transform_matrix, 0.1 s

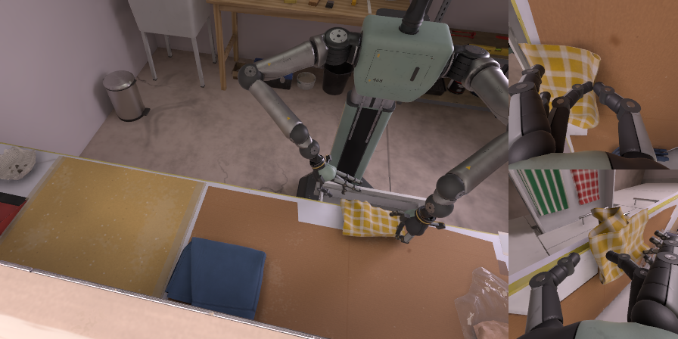R 462 -120 902, 19 61 -77, 0 79 62, 40, tips 0 -30 145, 23 100 132, 0 27 146, -23 102 129. L 600 117 913, -3 -15 -99, 100 2 -4, 0, tips 0 9 146, 23 -77 145, 0 -6 148, -23 -78 145. Base. Camera 1230 -285 1979, -59 -14 -79, -23 97 1
right matrix: -0.981 -0.004 0.195 0.462 0.117 0.785 0.608 -0.120 -0.156 0.619 -0.770 0.902; gripper: 0.040; thumb: 0.000 -0.030 0.145; index: 0.023 0.100 0.132; middle: 0.000 0.027 0.146; ring: -0.023 0.102 0.129
left matrix: -0.023 0.999 -0.033 0.600 0.988 0.017 -0.155 0.117 -0.154 -0.036 -0.987 0.913; gripper: 0.000; thumb: 0.000 0.009 0.146; index: 0.023 -0.077 0.145; middle: 0.000 -0.006 0.148; ring: -0.023 -0.078 0.145
base: 0.000 0.000 0.000

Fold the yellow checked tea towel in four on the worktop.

right matrix: -0.980 -0.006 0.197 0.464 0.129 0.734 0.667 -0.120 -0.149 0.679 -0.719 0.891; gripper: 0.042; index: 0.023 0.104 0.129; middle: 0.000 0.029 0.146; ring: -0.023 0.103 0.129
left matrix: -0.022 0.999 -0.033 0.599 0.988 0.017 -0.156 0.117 -0.155 -0.036 -0.987 0.913; thumb: 0.000 -0.018 0.130; index: 0.023 -0.078 0.145; middle: 0.000 0.033 0.121; ring: -0.023 -0.077 0.146
